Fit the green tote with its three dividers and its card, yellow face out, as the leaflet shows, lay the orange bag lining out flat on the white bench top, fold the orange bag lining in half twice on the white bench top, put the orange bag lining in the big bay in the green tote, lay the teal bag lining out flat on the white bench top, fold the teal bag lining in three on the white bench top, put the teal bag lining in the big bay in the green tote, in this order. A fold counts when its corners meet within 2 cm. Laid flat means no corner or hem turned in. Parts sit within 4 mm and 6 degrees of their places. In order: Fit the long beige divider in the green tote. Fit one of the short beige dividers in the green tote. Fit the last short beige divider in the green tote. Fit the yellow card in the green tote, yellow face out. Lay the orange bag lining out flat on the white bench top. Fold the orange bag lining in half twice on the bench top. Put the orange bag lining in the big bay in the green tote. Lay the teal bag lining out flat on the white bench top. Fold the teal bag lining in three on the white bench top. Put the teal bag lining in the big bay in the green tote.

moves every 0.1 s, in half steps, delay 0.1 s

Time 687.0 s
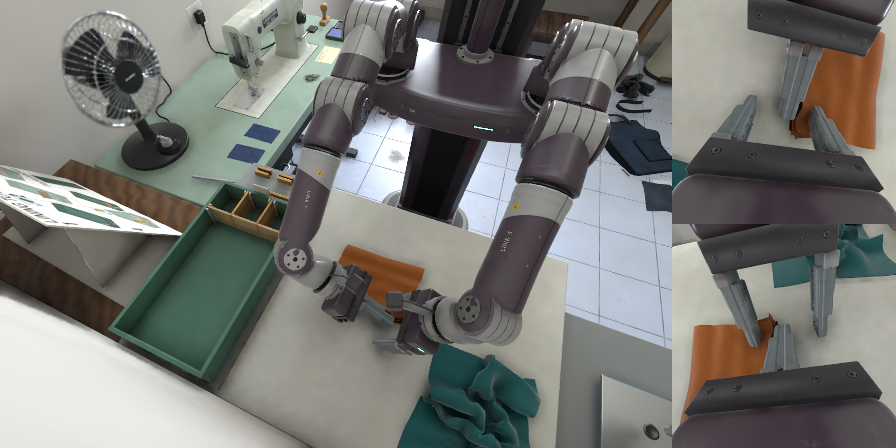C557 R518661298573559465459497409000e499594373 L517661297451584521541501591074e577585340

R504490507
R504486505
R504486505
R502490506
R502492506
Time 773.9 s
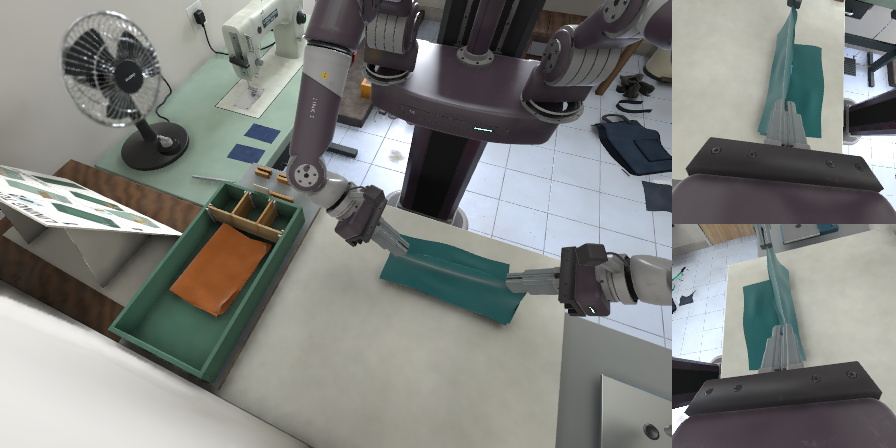C557 R525640327572561466458499409002e503554388 L571640310434570526539502592002e612554347

R512540539 L512540542
R512540539 L512538539
R512538539 L512538539
R512536537 L512536537
R513536534 L514534535
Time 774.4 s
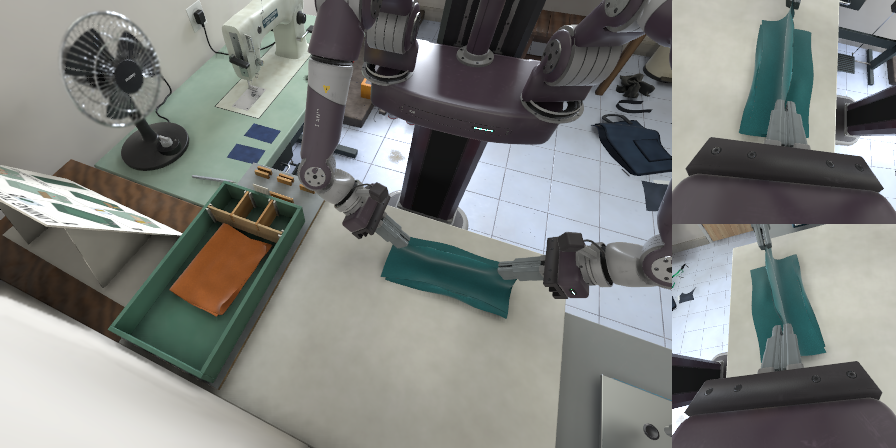C557 R529651336572561467458499409002e503557389 L574651320434570527539501592002e614556347

R513532534 L513530534
R513528534500500500520 L511526535500502500519
R510516531 L510516531
R509506529500500500512 L510506531502500499521
R511498535 L513500534
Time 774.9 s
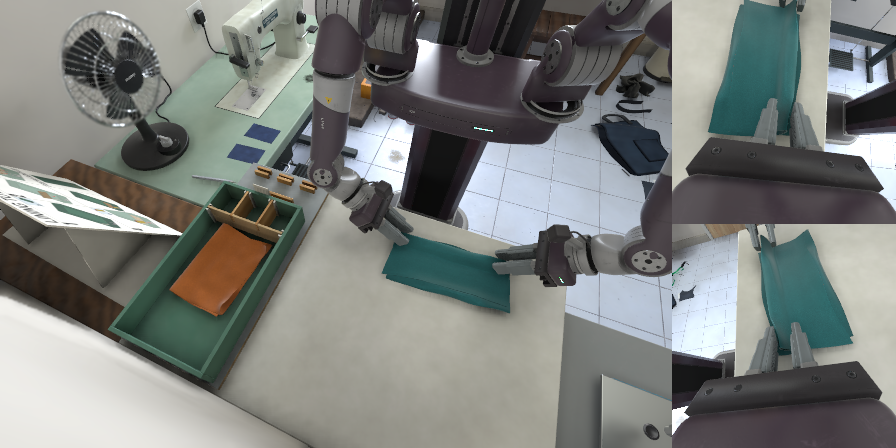C557 R532658344572561466458499409033e503560390 L577657328434570527539501592032e615557348

R514492538 L514492538
R509474526501500502500 L511472525
R498456507501502502483e506460516 L507456505500498500483
R478450480503508503500e502458512 L500452472501492502500e503478516
R460454458504516505484e498466510 L496458443501484502470
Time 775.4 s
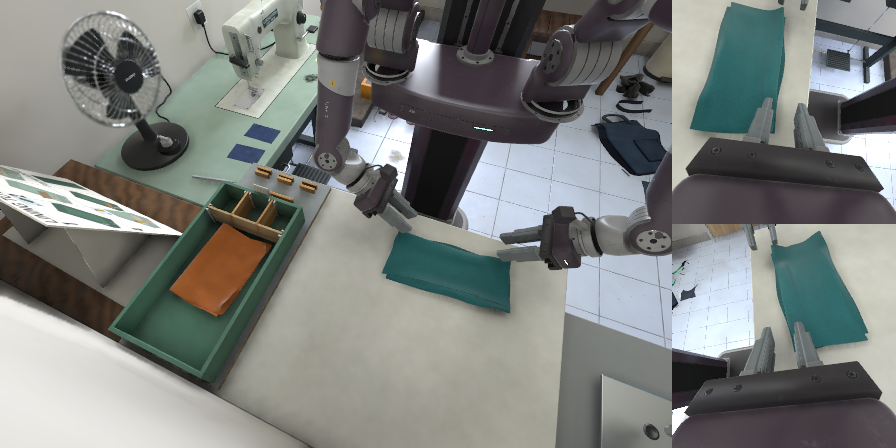C557 R533652350570562466456500410015e504552394 L579651332434570526537501593016e617551353

R448460447505520506500e498474510 L495462429501480502500
R448460447504520507500e497474505 L496462430501480502500e502496493
R467476467502512506500e500486503 L498478457501488502500e502502493
R489490491e501496502
Re502500499 L500496500
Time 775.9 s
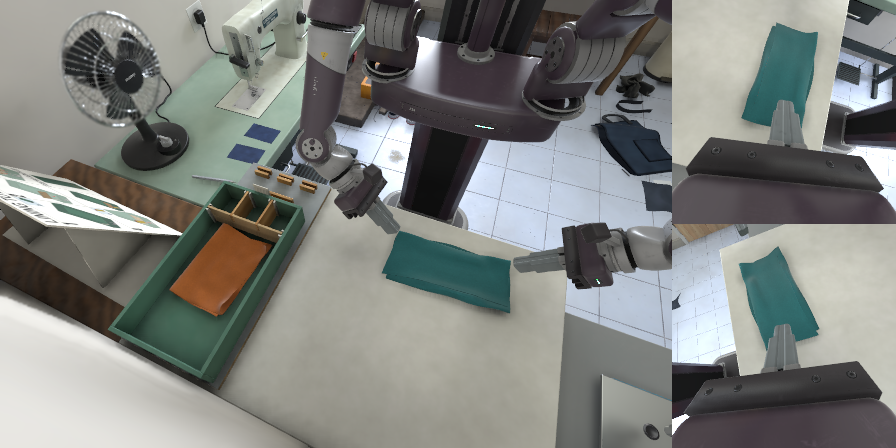C557 R522644338562567459445500417000e504547396 L578644318430569518525500597000e617551352

hold
hold
hold
L498500501
hold
hold
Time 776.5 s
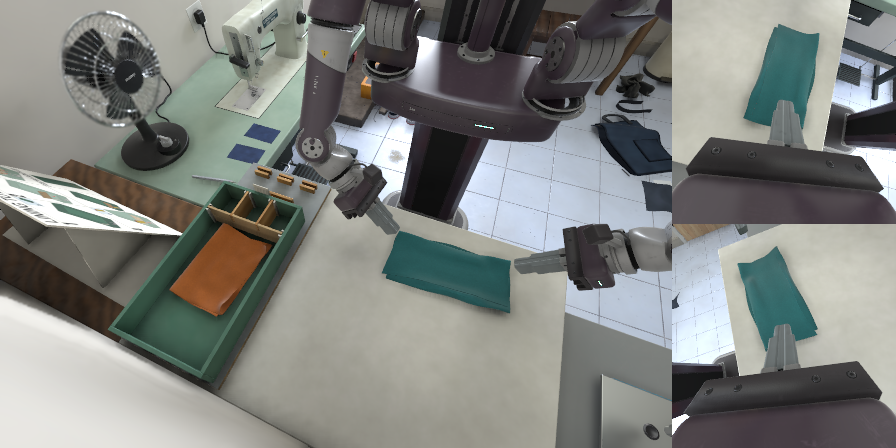C557 R522643338562567459444500417000e504547396 L578644317430569518525500597000e617551352

L501498502
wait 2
R512516508 L499514517
R524534516500498500500 L499530533
R531542521500496500500 L498538538500498500500
R530542520 L500538537
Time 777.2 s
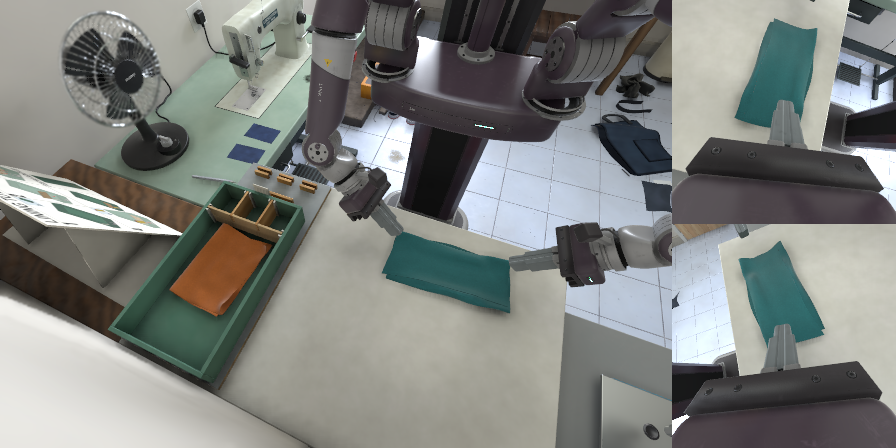C557 R527649341562567460446500416000e505550394 L578649322430569517524500597000e618552352

R525538518500498500500 L500536531
R519534516500498500500 L502532524
R512530511 L502528514
R504528507 L502526509
R501526507 L501526507
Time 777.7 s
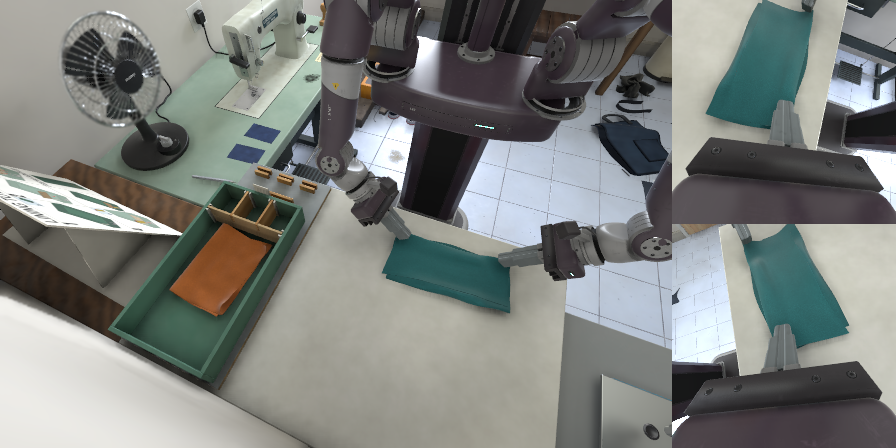C557 R531659343563567461447500415000e505556391 L578658327430569517524500597000e618557351

R501524507 L501524507
R501514504 L501514504
hold
L500504503
hold
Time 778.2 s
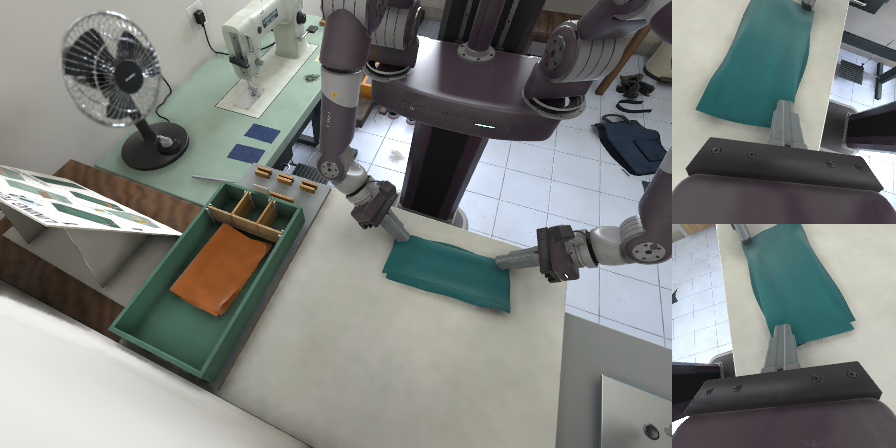C557 R531661344563566460447500415000e505559390 L579661328429569517523500597000e618560350

hold
R500484503 L500482503
R499462498 L499460498
R491446486 L494448484
R482446479 L489448468
R474450467 L485452455
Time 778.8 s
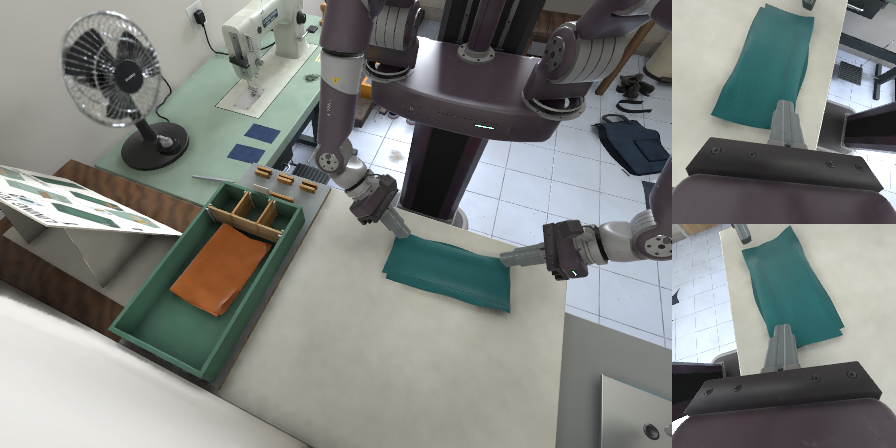C557 R529652341563567460447500415000e505552393 L578652324430569517523500597000e617554352

R473454462 L484456450
R482470476 L489472468500500500500
R494488492
hold
hold
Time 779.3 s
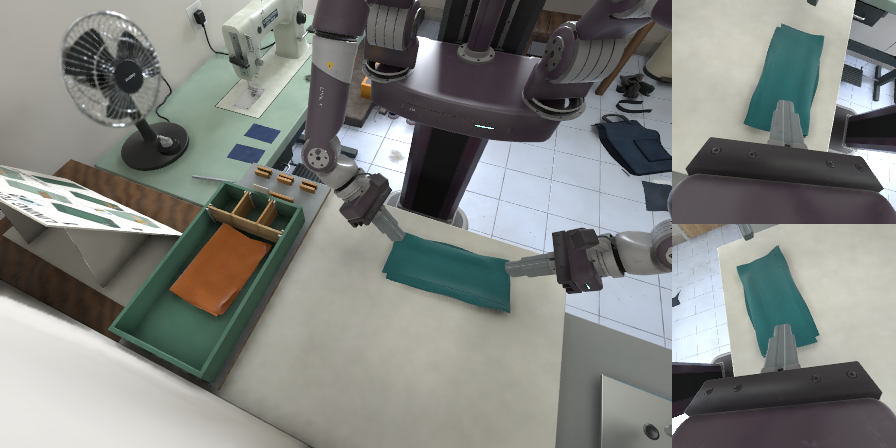C557 R525646336563567461447500415000e505549393 L575646317430570517524500597000e616552351

R515510496505524493500 L494512508507516496500
R527524488511550488500 L486524512515530493500
R531532487515562487500 L482530513516538491500
R529530488515564487500 L483528511516538491500
R531530490512564487500 L483528514516536491500
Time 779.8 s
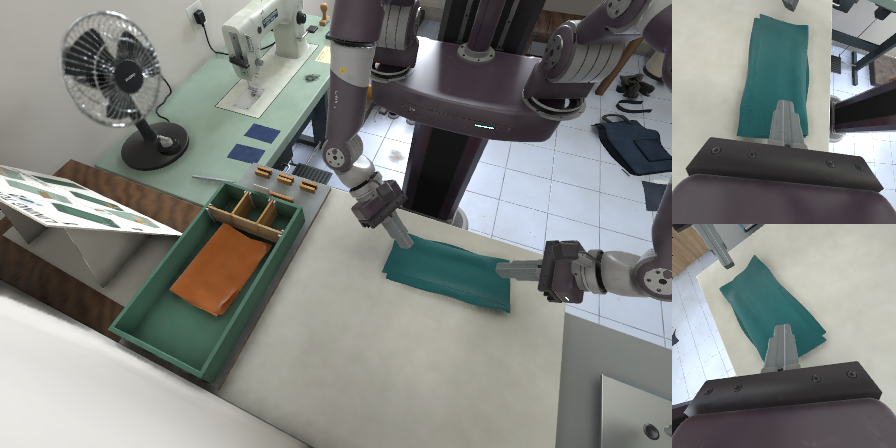C557 R531652333550566444419513443000e512551393 L572652319441570541547487588000e610561343

R529530494514560488500 L486528514515534493500
R517528499509538492500 L491526511509522495500
R505526503503516497500 L495524504
R500526503 L498524501
R500524503 L500522503500500500500
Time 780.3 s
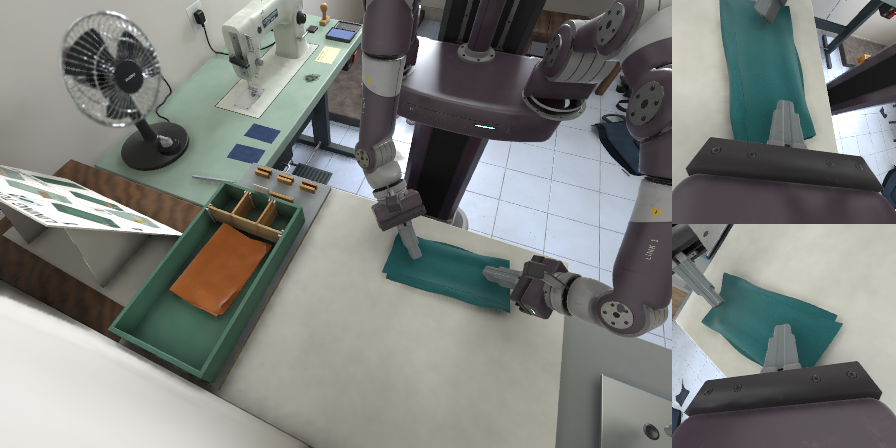C557 R535660332536568436407521470000e519556393 L570659321452568555560479577000e605571337

R500514503 L500514503
hold
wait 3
L500502503
R498504501501498502500 L498504504500498500500
R492504494503486500500 L494504518500486500500
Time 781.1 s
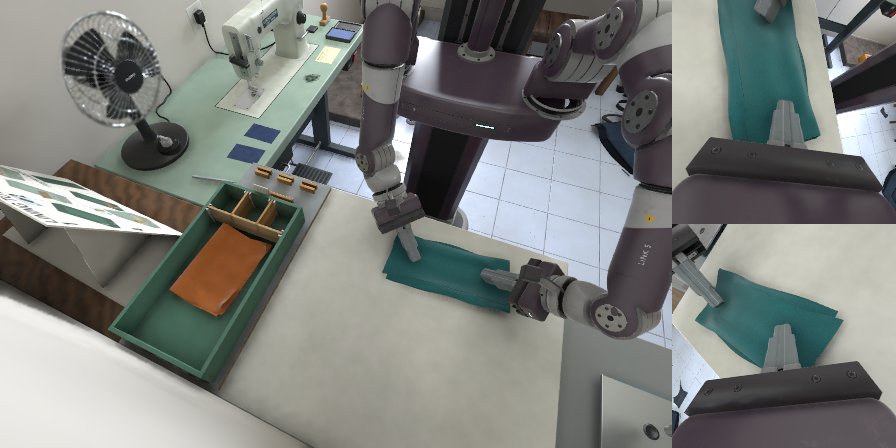C557 R535661332536567436407521469000e518557392 L570661321452568556560479577000e605573337

R483504486503472500500 L489504533500474500500
R478504480504466502500 L484504543500468500500
R479504481504466502500 L480504545500468500500
R482504481504468502500 L480504545500470500500
R484504484503470503500 L484504543502472499500
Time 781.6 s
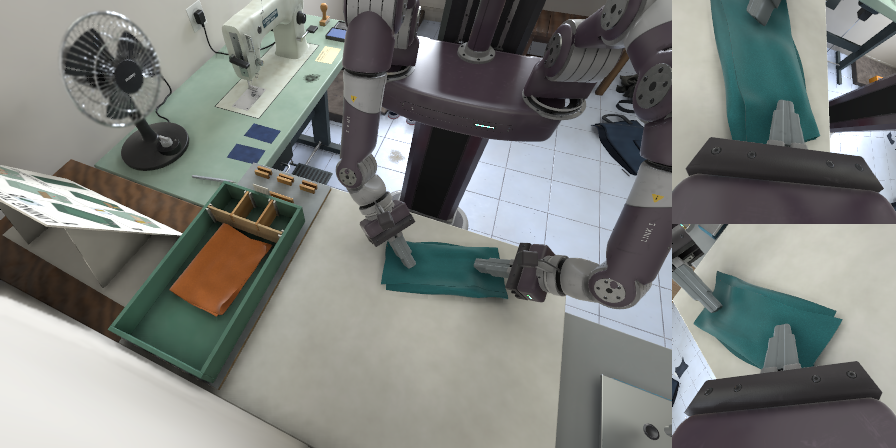C557 R531661327551569448417521448000e510560385 L567661329440568542540480589000e607564344

R489506491503480503500 L490504529502482499500
L494504515
L498504507
R498504501 L500504506502500499500
hold
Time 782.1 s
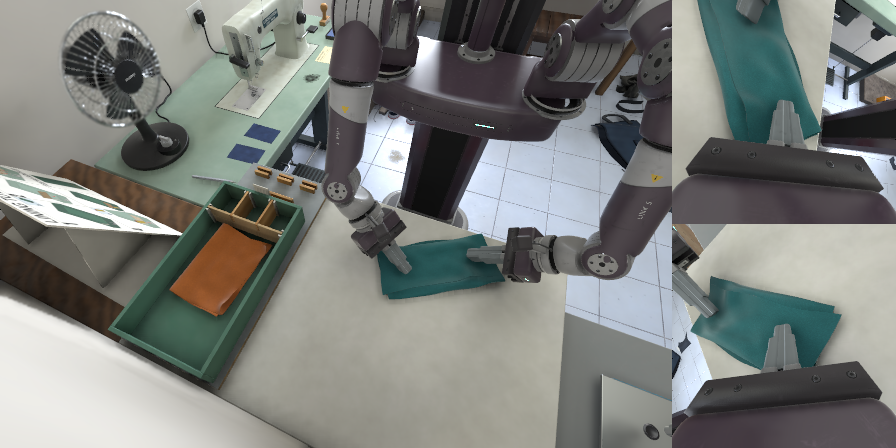C557 R529661325555570455424521439000e508561383 L565661333436568536530480593000e607562346

hold
hold
R498504494501486502500 L485504523502486499500
R496504485503472503500 L472504542500472500500
R496504483503466503500 L466504550500466500500
R498504486503464503500 L465502548502466499500
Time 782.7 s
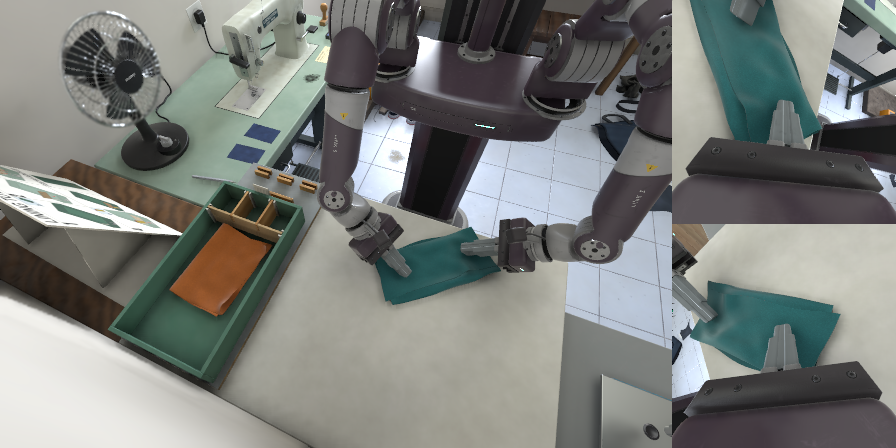C557 R529661322561571465434521427000e506564380 L561661339430567525515480597000e606558351

R503504487503464503500 L463504547502468499500
R504506489503466503500 L461504543502468499500
R506506492501466504500 L461502541502468499500
R509506495501466504500 L461504541500468500500
R512506498501468504500 L463504537500470500500
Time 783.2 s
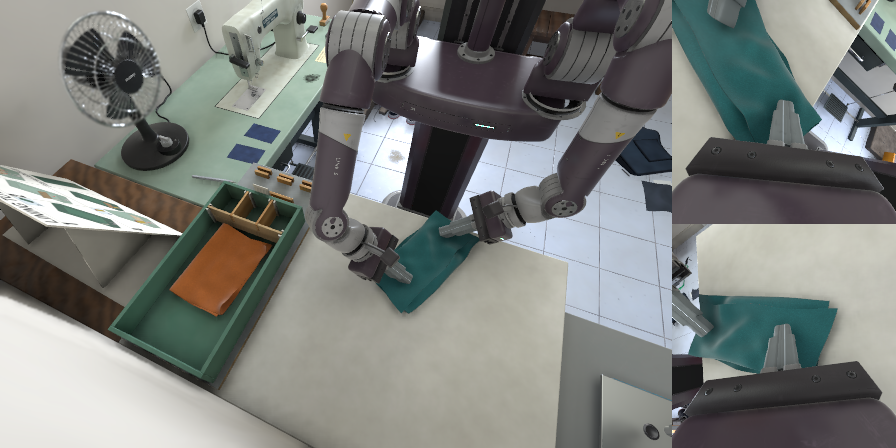C557 R529661320567573487460521411000e506571374 L550661348426568504487480597000e600555363

R511506501501472504500 L465504532502472499500
R514506504501472504500 L466504528502474499500
R514506504503474503500 L469504526500476500500
R511506504501484502500 L481504518500484500500
hold
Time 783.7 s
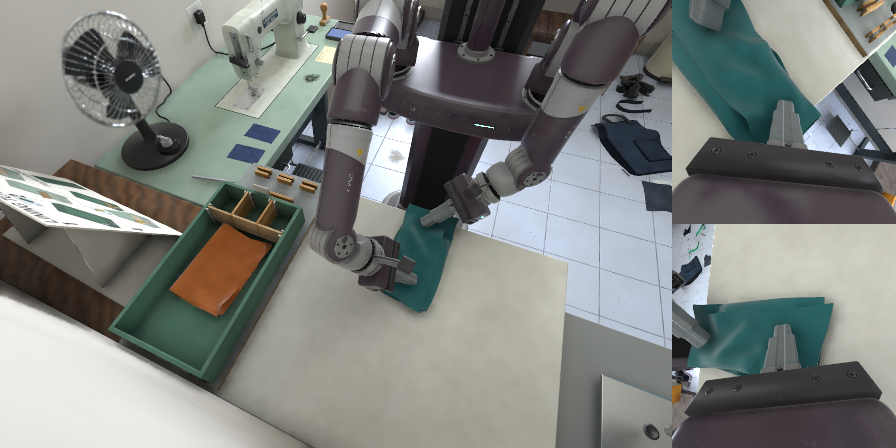C557 R532661319566575502480520404000e508576370 L543661354427568488466480592000e593554374

hold
hold
R505506509 L502504509
R507502512 L505500512
R507484512 L506484510
R505466512500500503500 L507464505502502499500
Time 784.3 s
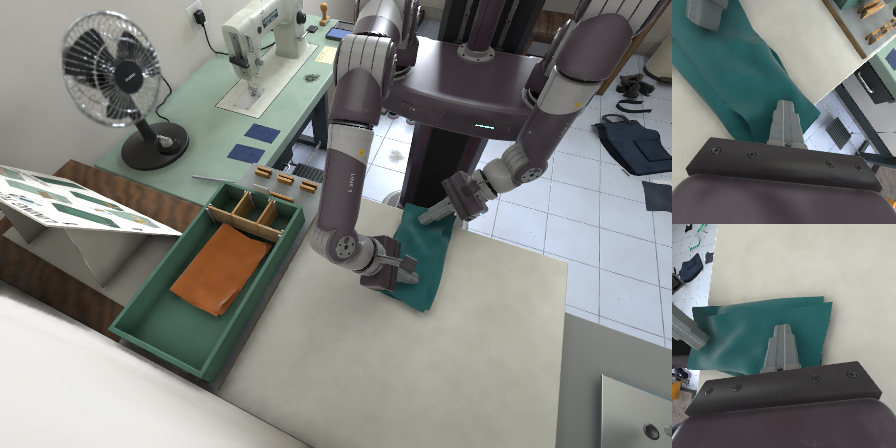C557 R532661320566575502480520404000e509574371 L543660355427568488466480592000e594553375

R506454526492504515500 L519456492497508500500
R510456546485506528500 L536462480494516502500
R514460564478508539500 L549468472490524503500
R516464572475510547510 L555472466490528503500
R519472578474512550506 L558476464490528503500
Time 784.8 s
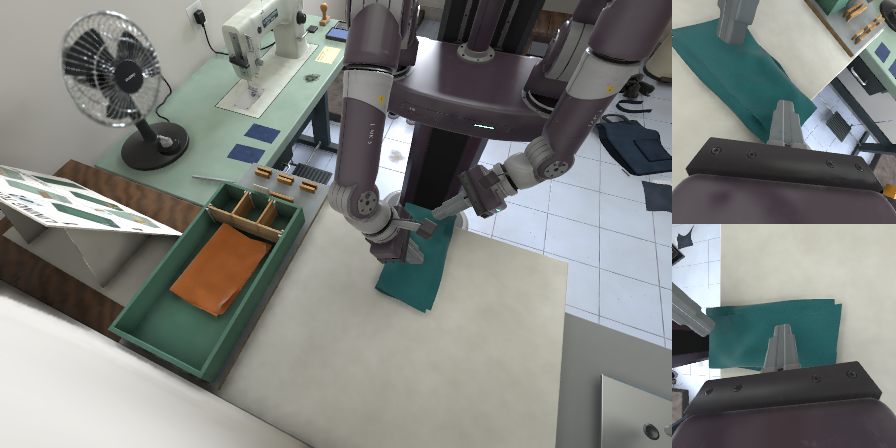C557 R535651331548587488472503404000e518547386 L551651351425566494479484596000e603546372

R519480578476512549520 L558478464488528502500
R522492573481514542500 L557484468490528503500
R525502567484514537540 L554488471491528505500
R529512562486516536528 L552490469491528505500
R533518561486516533540 L554492471491528505500
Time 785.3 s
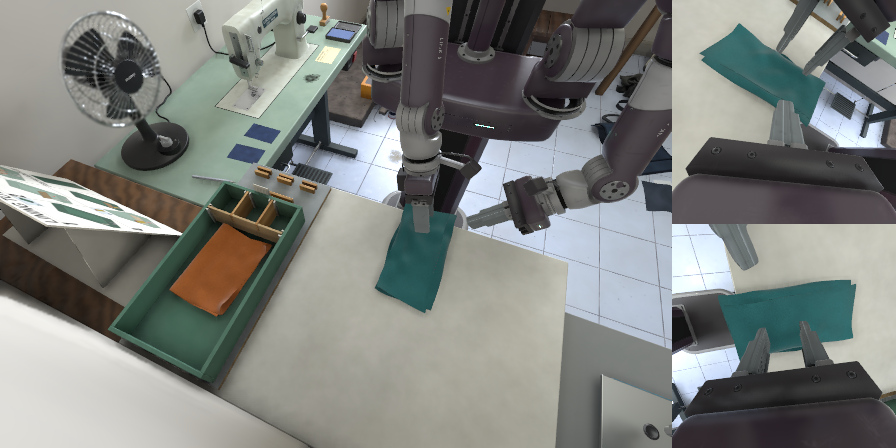C557 R541648349509594467465472411057e534533402 L566646342423563508504493600000e613546363

R533522561486516533527 L555494472491526505500
R529518559487516532500 L550494476493526504500
R516510541492510522500 L532494486494518502500
hold
hold
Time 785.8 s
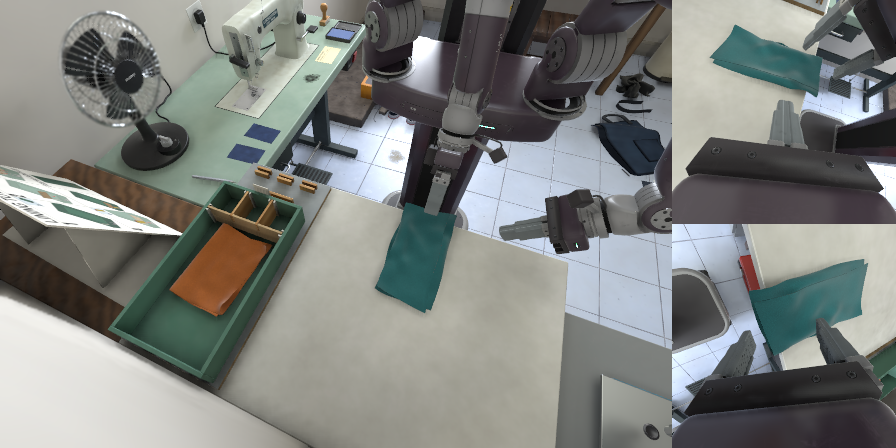C557 R548652361481589458464454419086e551534402 L577644336423561519524500597000e619548358

L497500503
hold
hold
R498518494500500500506
R491536486
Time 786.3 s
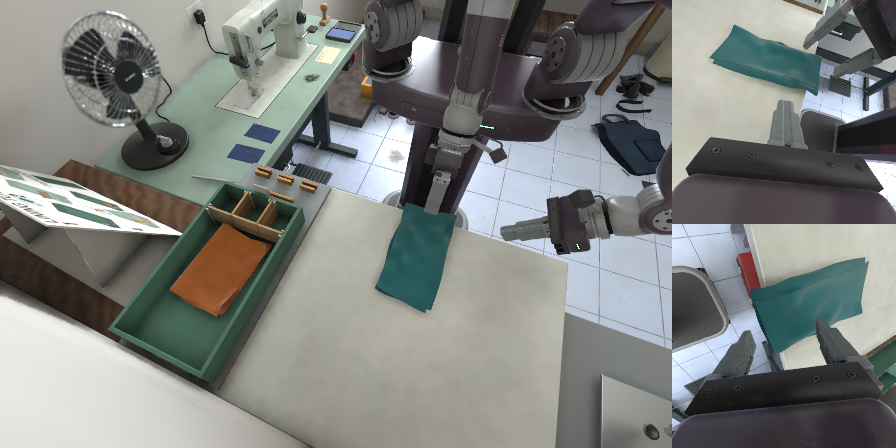C557 R548653361482589459464455418088e551535401 L577645336423561519524500597000e619549358

R489542483
R489538483
R491536486
R491534486
R493522485
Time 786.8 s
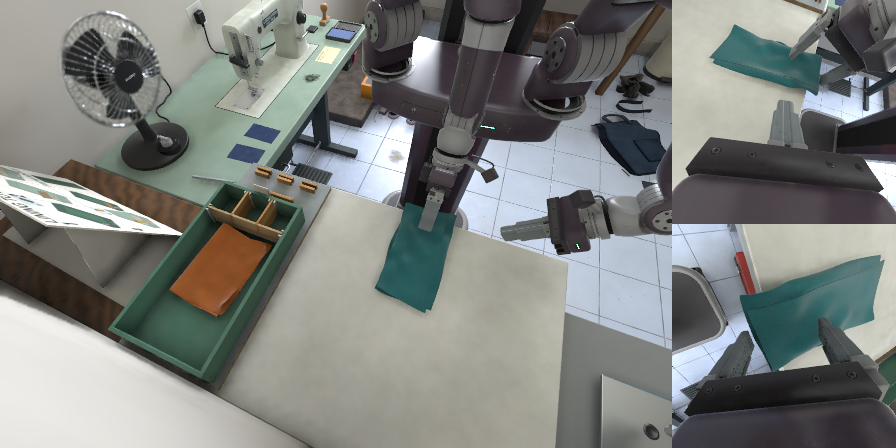C557 R545664356481589459464455418092e551545393 L577645336423561519524500597000e619549358

R494510487
R496500493
R497498500
hold
hold
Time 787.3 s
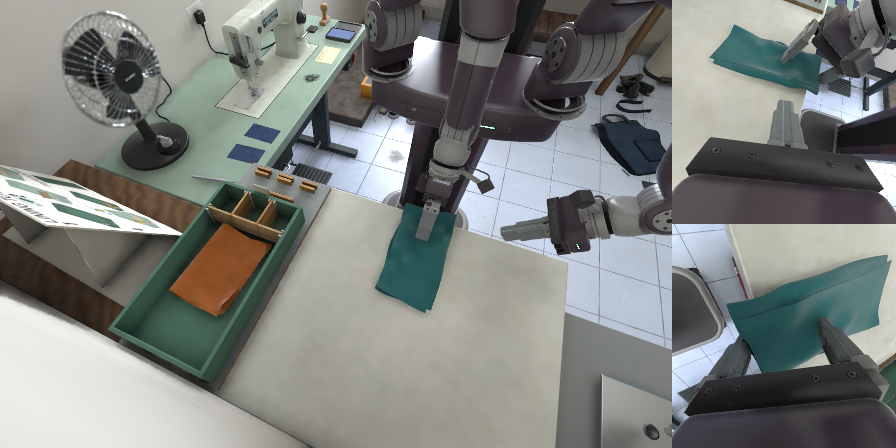C557 R544666354482589459464455418092e550546391 L577645336423561519524500597000e619549358

hold
hold
R499492498
R497484497
R497478497
R496476498
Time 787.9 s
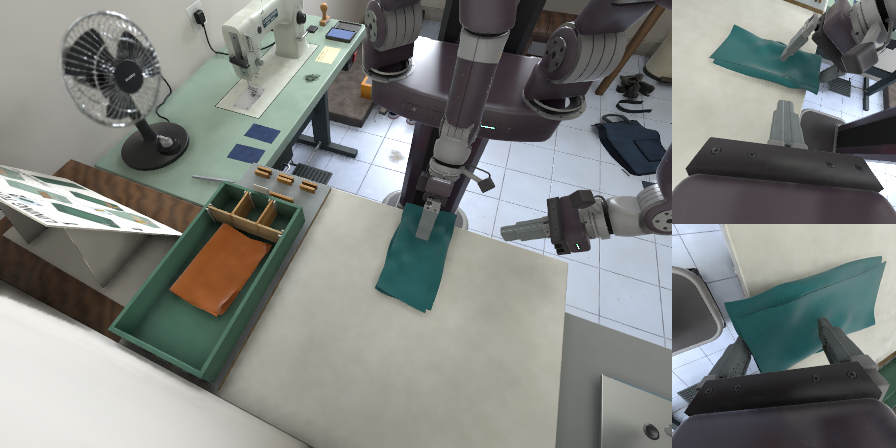C557 R544663353482589459464455418092e549544392 L577645336423561519524500597000e619549358

R496476498
R497478497
R496478495
R496480495
R496486498
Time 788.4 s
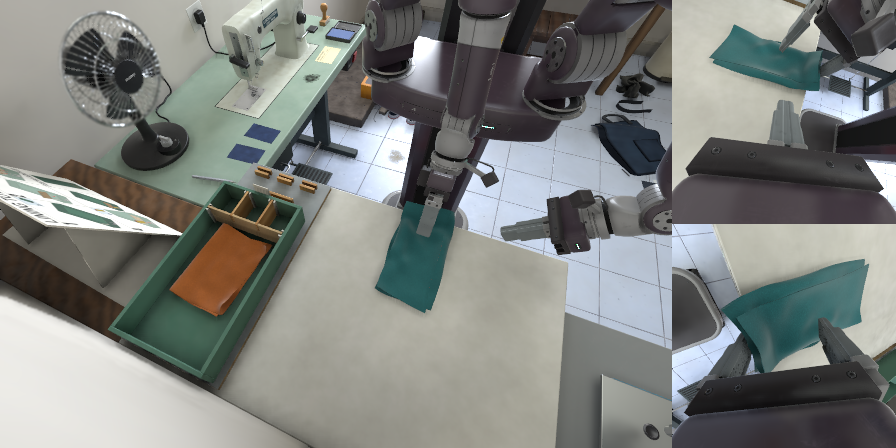C557 R543658352482589459464455418092e548540394 L577645336423561519524500597000e619549358

hold
hold
hold
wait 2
R503504510497500500479
R505510519497500500460
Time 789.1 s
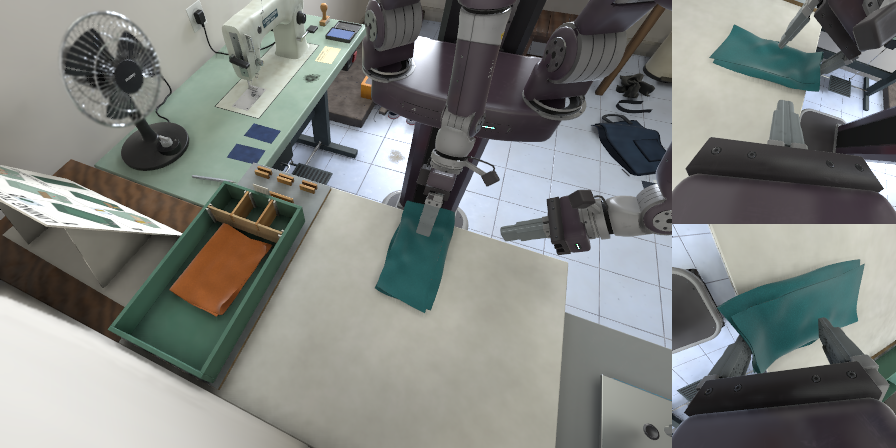C557 R543657352482589459464455418092e548540394 L577645336423561519524500597000e619549358

R507510523500500500466
R507510523500500500479
R507510520
R505508519500500500487
R506506516
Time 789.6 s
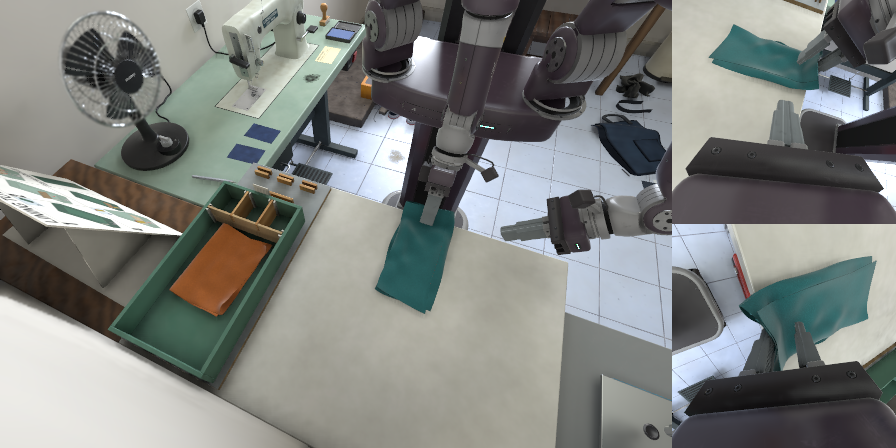C557 R545660357481589458464454419019e551542395 L577645336423561519524500597000e619549358

R504504515500500500492
R503502513
R503502510500500500496
R502502509
R501500507
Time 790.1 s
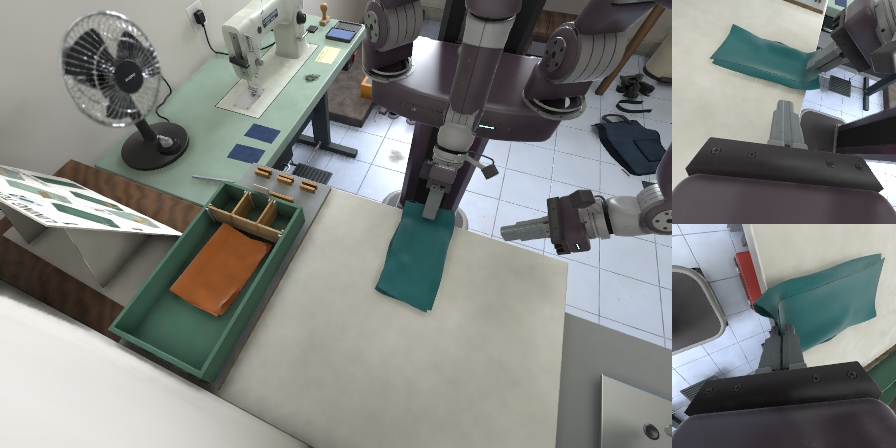C557 R546662359481589458464454419007e552542396 L577645336423561519524500597000e619549358

R500498506
hold
R500498503
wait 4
R497498503
hold
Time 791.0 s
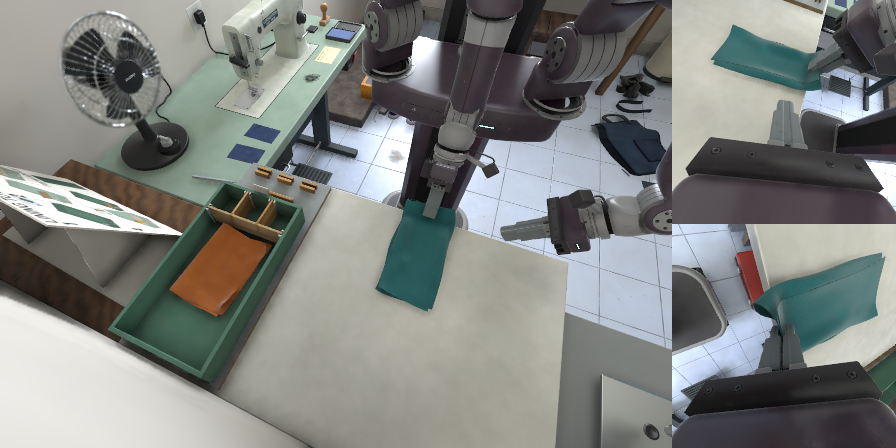C557 R547661360481589458464454419007e552542397 L577645336423561519524500597000e619549358

hold
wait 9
R496480498
R494460492
R490444482497500500500
R487436472494500502500
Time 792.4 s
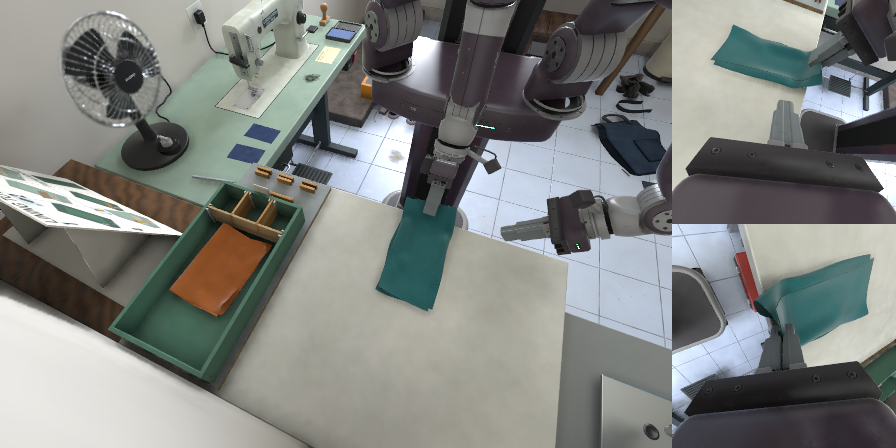C557 R545654358482589457464454419007e549536399 L577645336423561519524500597000e619549358

R480432464493500504500
R479430460493500504500
R475426455491500505500
R473426452488500505500
R469426450487502506500
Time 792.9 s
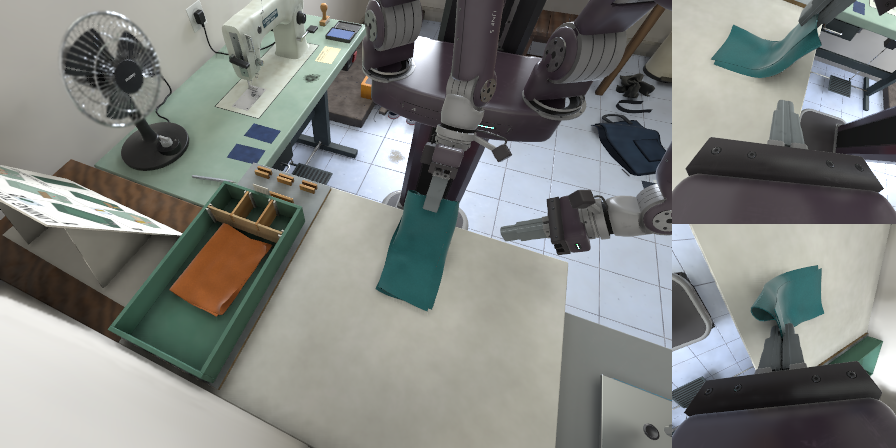C557 R540636346479585451466447423007e542526406 L577645336423561519524500597000e619549358

R465426449485502507500
R460428450485500507500
R456428451484500509500
R452428452482500507500
R449430454481500508500
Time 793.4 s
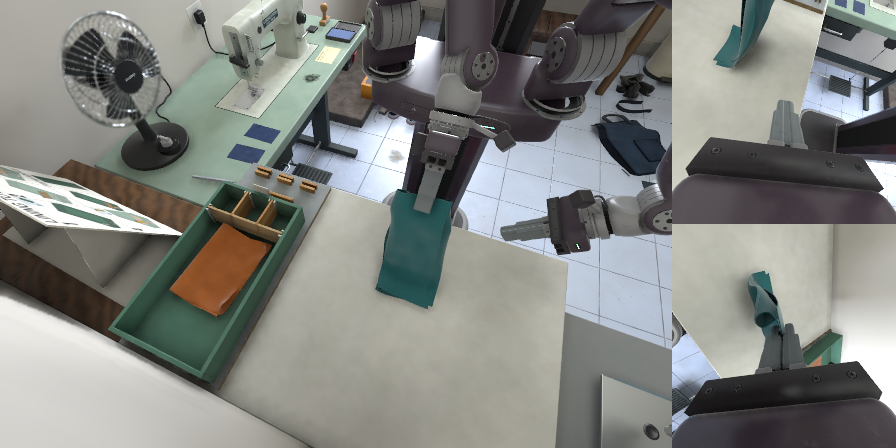C557 R529617333474576440469435431006e535521411 L577645336423561519524500597000e619549358

R445434460482500507500
R445438465484502509500
R443442470485502507500
R441446474485500507500
R440448475485500507500
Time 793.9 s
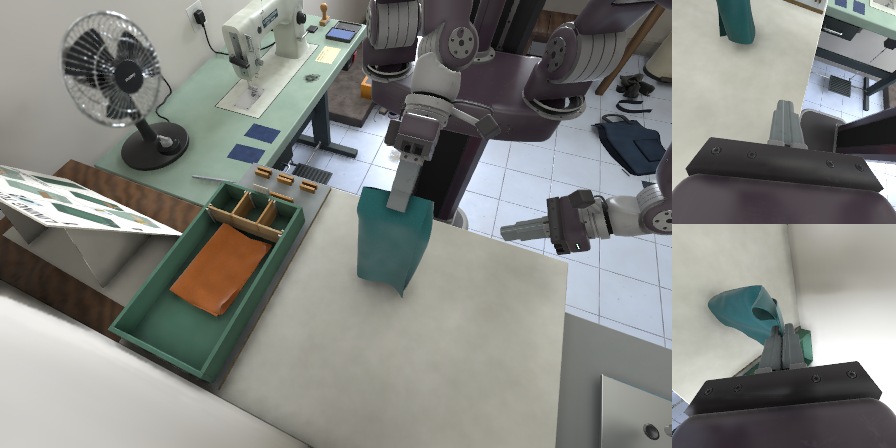C557 R514602323470565431474424440006e529519415 L577645336423561519524500597000e619549358

R442452478487500506500
R464470488
R487486497496502501500
hold
hold
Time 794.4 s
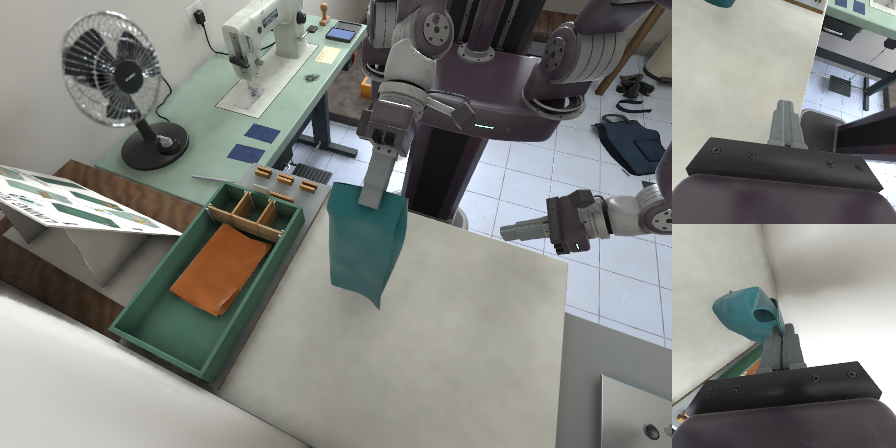C557 R507596320468560427475420445006e527518417 L577645336423561519524500597000e619549358

R500498503
hold
hold
hold
hold
